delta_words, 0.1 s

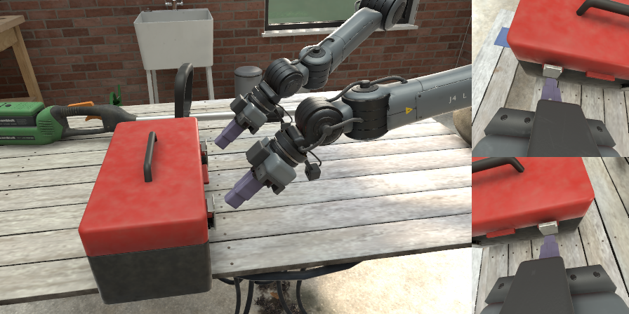R -43 396 735, -70 71 -10, -14 1 99, 0. L -12 396 510, -70 71 -10, -14 0 99, 0. Camera 1280, -1 51 86, 100 2 0

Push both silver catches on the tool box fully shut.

R right 32 up 24 away 4 tipaway 0 open 40 L right 32 up 24 away 4 open 38
